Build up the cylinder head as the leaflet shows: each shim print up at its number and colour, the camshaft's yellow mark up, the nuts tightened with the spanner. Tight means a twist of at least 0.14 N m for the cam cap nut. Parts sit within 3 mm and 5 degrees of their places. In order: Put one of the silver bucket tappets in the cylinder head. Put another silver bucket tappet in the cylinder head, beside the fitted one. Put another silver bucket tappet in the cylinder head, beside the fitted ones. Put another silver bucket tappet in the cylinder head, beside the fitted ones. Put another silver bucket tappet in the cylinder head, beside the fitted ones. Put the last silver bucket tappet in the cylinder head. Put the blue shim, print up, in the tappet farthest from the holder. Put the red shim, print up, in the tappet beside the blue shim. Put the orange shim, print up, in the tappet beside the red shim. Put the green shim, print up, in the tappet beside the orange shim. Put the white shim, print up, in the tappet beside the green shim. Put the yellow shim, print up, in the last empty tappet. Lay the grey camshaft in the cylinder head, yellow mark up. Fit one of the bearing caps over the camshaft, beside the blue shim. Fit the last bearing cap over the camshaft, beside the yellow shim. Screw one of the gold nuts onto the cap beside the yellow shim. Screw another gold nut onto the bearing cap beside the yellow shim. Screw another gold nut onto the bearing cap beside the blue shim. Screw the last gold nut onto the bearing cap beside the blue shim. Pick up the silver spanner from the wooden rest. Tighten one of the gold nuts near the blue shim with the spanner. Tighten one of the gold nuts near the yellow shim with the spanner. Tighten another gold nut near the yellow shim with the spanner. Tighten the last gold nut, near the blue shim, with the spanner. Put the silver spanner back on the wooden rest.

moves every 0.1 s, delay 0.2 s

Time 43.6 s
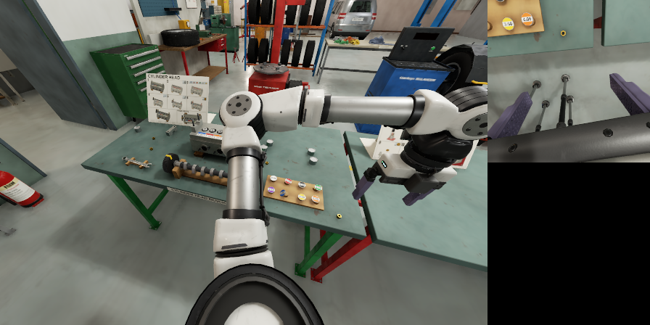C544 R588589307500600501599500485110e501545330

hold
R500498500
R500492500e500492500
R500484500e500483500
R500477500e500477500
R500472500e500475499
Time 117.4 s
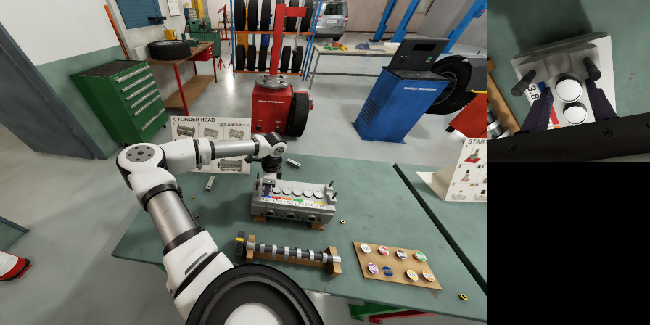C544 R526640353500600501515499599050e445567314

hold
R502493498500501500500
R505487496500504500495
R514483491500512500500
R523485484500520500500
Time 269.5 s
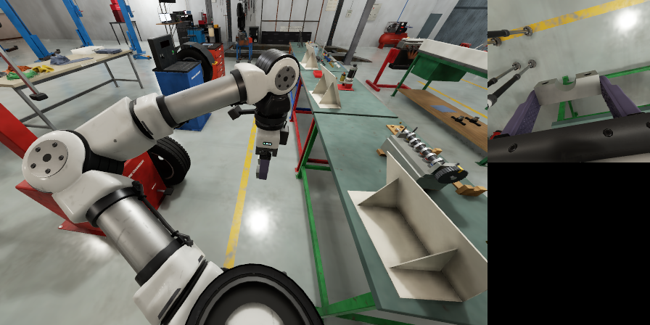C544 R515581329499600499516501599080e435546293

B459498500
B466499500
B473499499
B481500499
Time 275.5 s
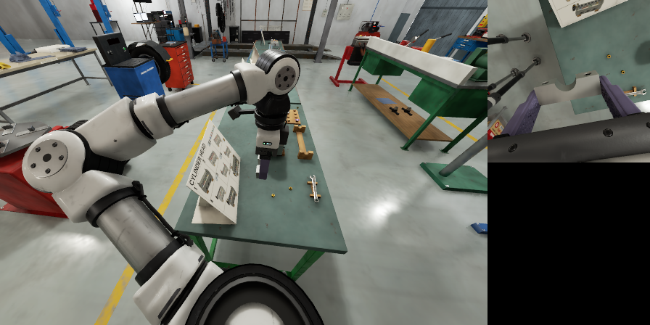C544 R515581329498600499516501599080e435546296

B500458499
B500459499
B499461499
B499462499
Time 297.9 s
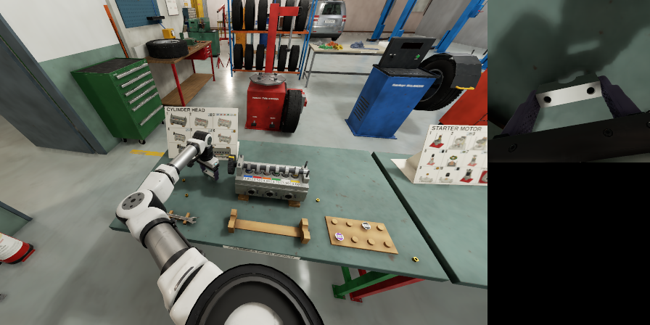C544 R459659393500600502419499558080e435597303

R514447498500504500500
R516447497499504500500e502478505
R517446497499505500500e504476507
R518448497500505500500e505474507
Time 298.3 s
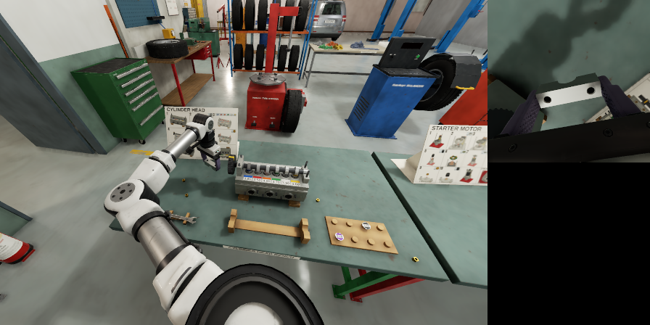C544 R464638392500600502422498562080e434587304

R524455496500507500500e505477505
R531464494500509500500e507483507
R541478493500512500500e510482510
R548489492499513500500e511482509
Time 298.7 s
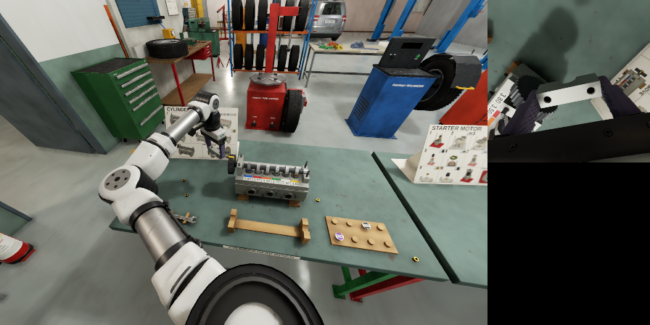C544 R475617390500600502429498570080e437576307

R553496490499515500500e513488511
R555499489500515499500
R556500490500516499500
R556501490500516500500
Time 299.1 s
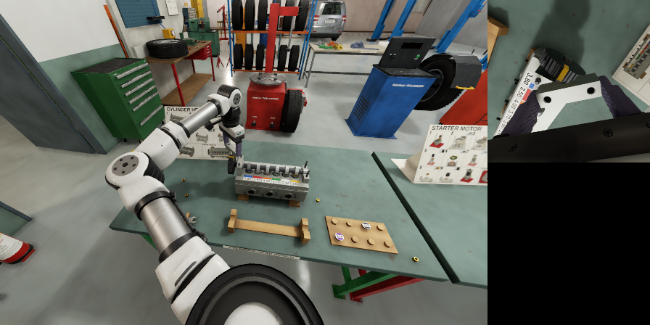C544 R496614385500600502445498583080e442570312

R556501490500516500500
R555501490500515500500
R555501490500515499500
R555501490500515499500
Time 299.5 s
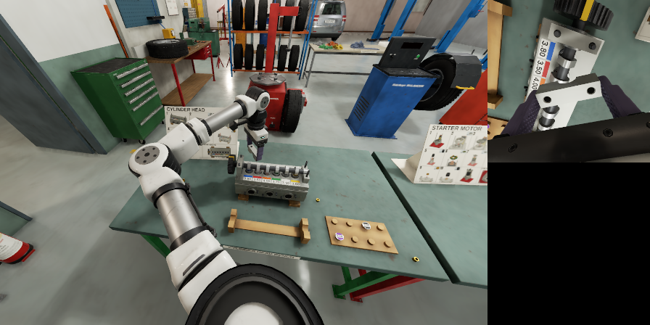C544 R519614381500600502465499594080e452570320

R555501489500516500500
R555501489500516500500
R556502490500516500500
R555502490500515500500
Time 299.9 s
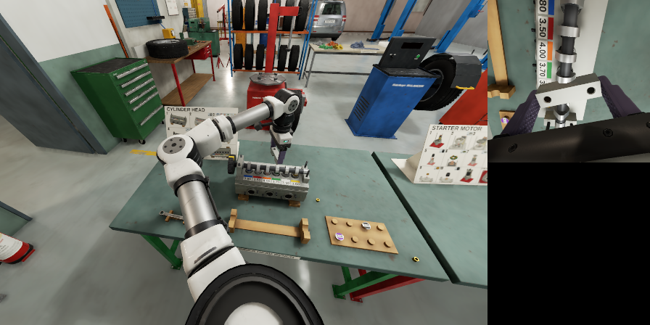C544 R539615377500600502485499599080e461569326

R552502490500515500500
R547503492500513499500
R536504494500510499500
R523505496500507500500
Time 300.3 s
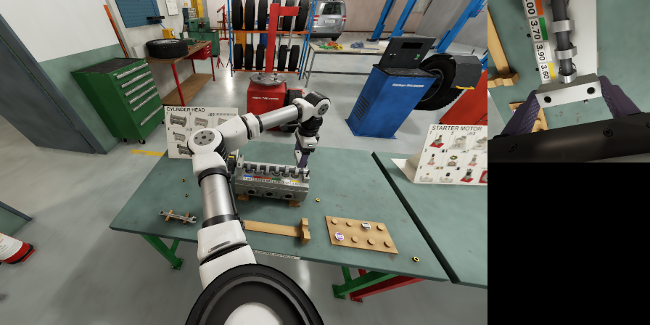C544 R562616372501600501507499600080e478569332

R511504498
Re503504501
hold
hold
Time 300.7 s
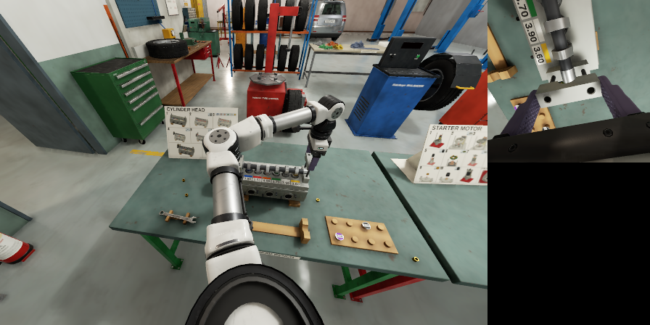C544 R570617371501600501515499599080e487570335

R500500499
R501502498
R500503499
R500504500
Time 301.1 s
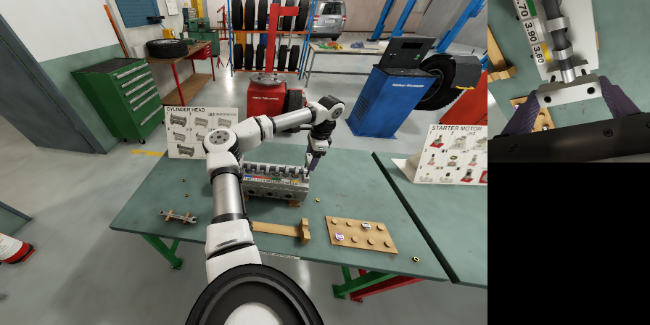C544 R570617371501600501515499599080e487571335

R500505500
R500507500
R500509500
R500511500
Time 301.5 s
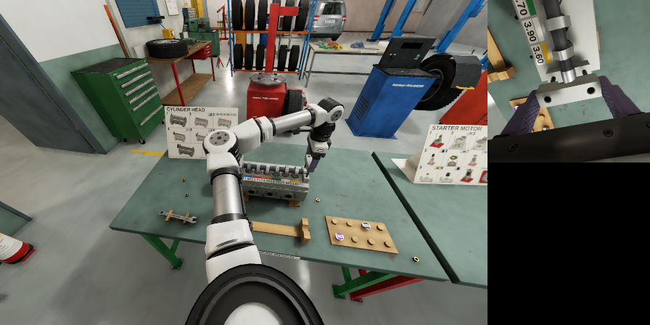C544 R570620370501600501515499599080e486571335

R500513500501501501500
R500513500
R500513500500500500500
R500511500
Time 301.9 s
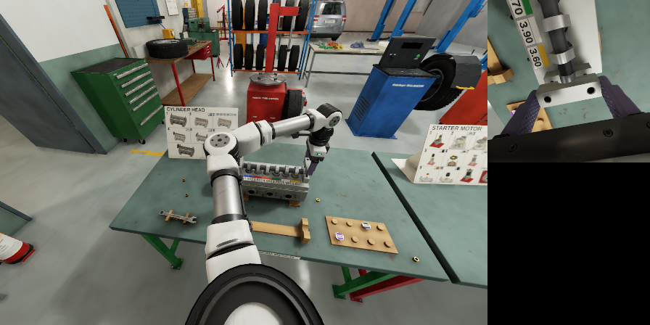C544 R570625371500600502516498599080e486574335

R499509500
R500506500
R500504500
hold
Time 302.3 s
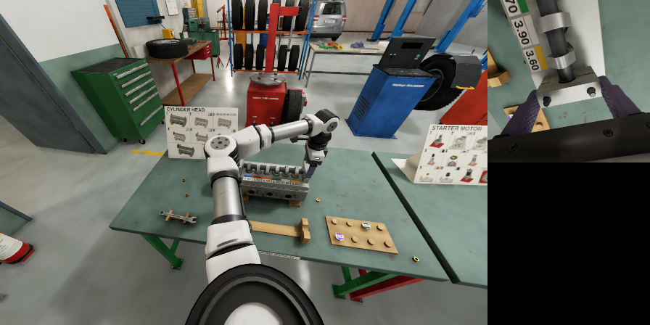C544 R570629371501600501515499599080e486576335

hold
R500501500500500500514
hold
hold
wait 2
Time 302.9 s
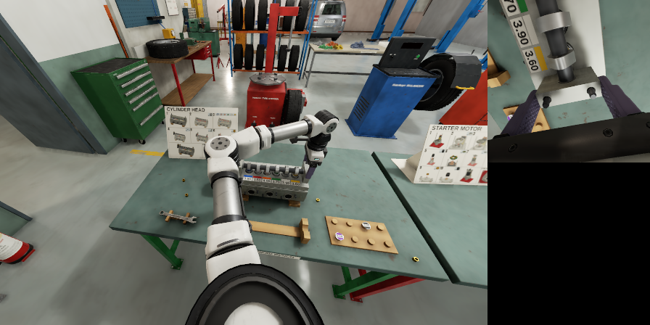C544 R571629371501600501515499599080e486576335

hold
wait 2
R500492500
R500484499500499500500
R502478498500495500500
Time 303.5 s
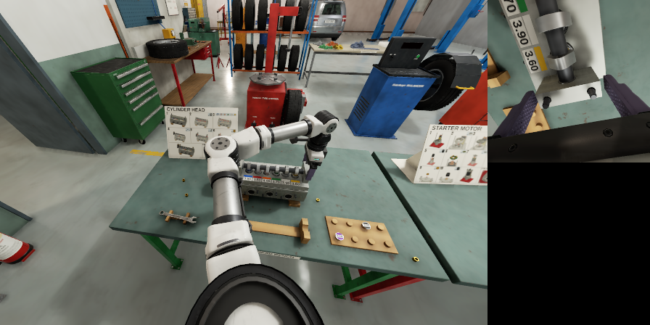C544 R570630371501600501515499599094e486576335

R505476497500489500460
R510479494500480500460
R513485492500471501460
R515492490500465501460
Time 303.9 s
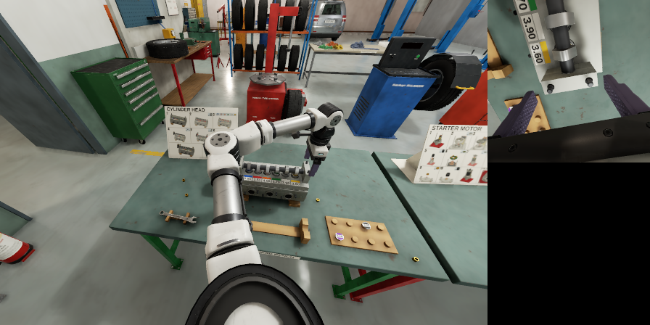C544 R571622370501600501507499600094e487572335

R516497490500463500460e513499502
R517499489500463500471
R517500489500462500500
R517500489500462500500
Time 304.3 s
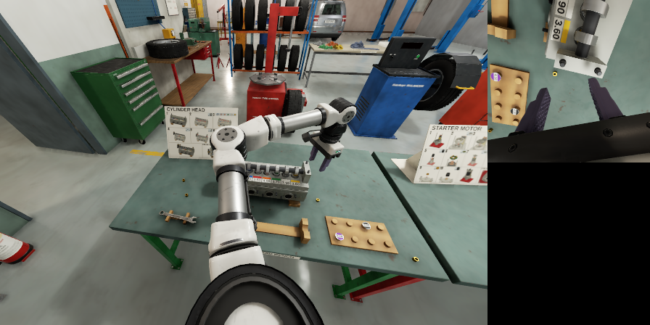C544 R578618365500600501456499590053e493569336

R516501489500462500500
R516509489500463500500
R515519490499465500500
R513530492499471500500
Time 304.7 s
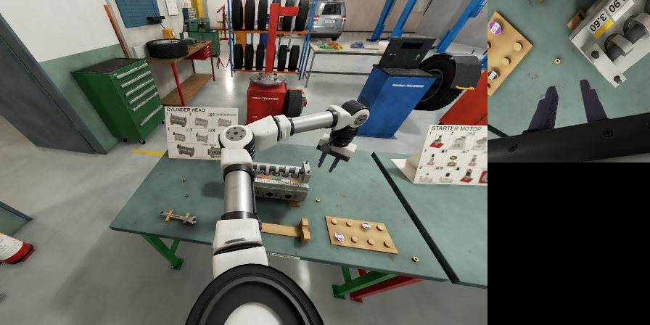C544 R585618361499600501415499553032e499568336

R510538494500477500500
R506542496500486500500
R502542498500494500500
R500541500
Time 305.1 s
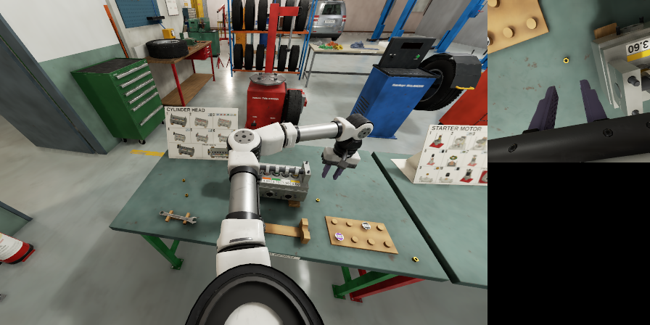C544 R590629358499600500402499520032e501573336

R500540500e501524500
R500539500
R500537500
R499531500
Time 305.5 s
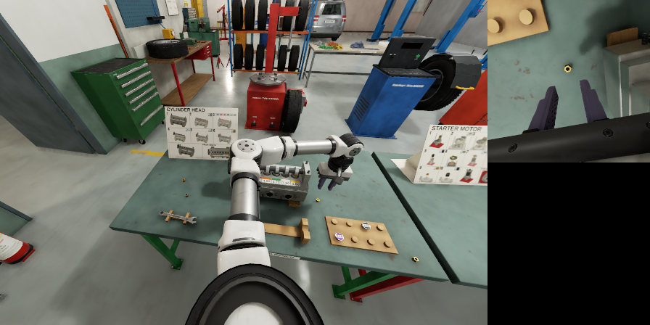C544 R590648357499600500401499515032e502584337

R500523500
R500512500
R500504500
hold
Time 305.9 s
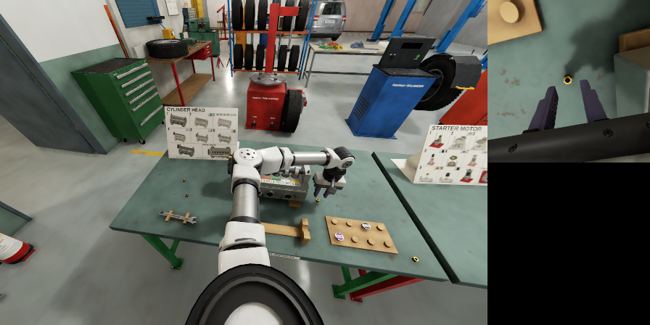C544 R590660357499600500401499515032e503589336

hold
R500493500500507500494
R500485500500515500500
R500477500500524500500
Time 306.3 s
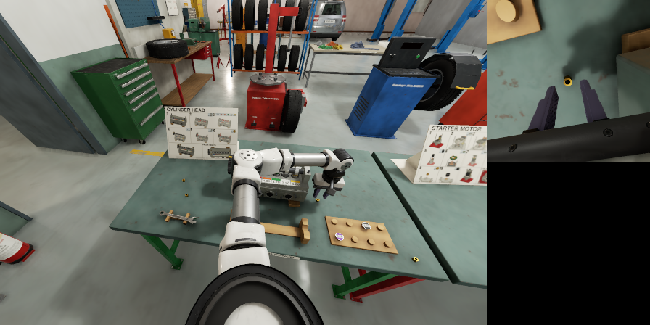C544 R590661357499600500401499515032e503589336

R501472500500530500500
R501471500500533499500
R500473500500535499500
R500480500500535499500
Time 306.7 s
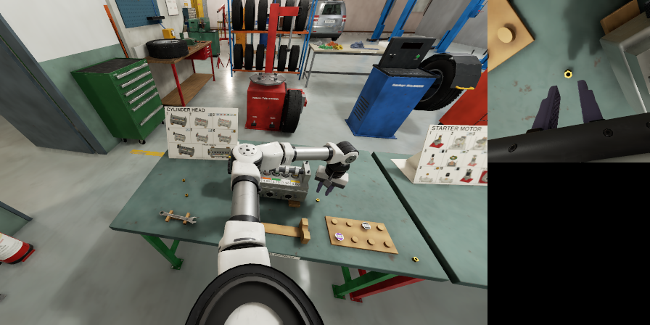C544 R590649357499600500417499555026e502582337

R501488500500535500500
R500500500500535500500
R500511499500534500500
R500525499500532499500
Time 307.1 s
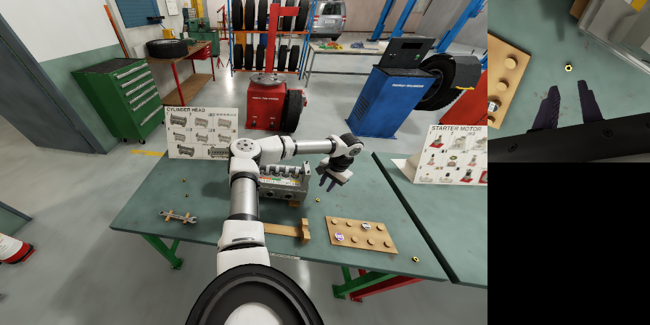C544 R591643357500600501449499586026e502580337

R501536500500529499500
R500541500500523500500
R500540500500517500500
R500532500500510500500
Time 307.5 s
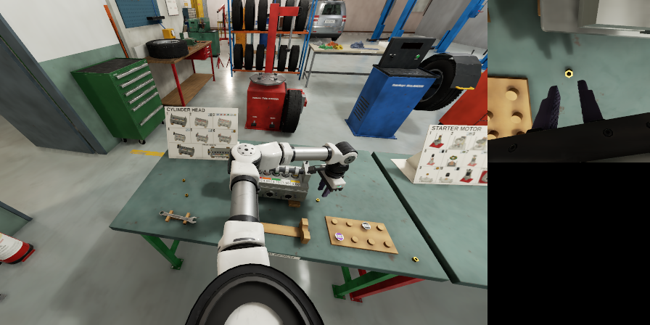C544 R591657357501600500494500600026e502586336

R500523500500505500500
R500515500
R500510500
hold
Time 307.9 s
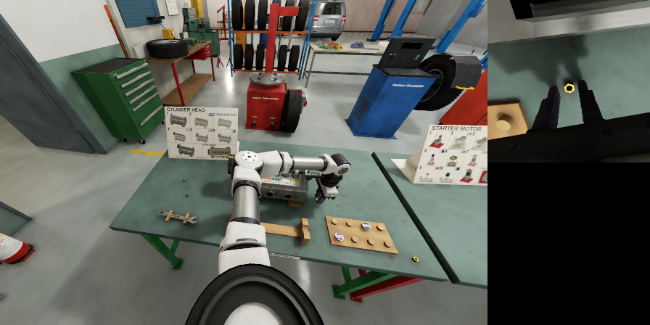C544 R591667357500600500504500600026e503591336

R500501500
hold
hold
R500500500500500500474
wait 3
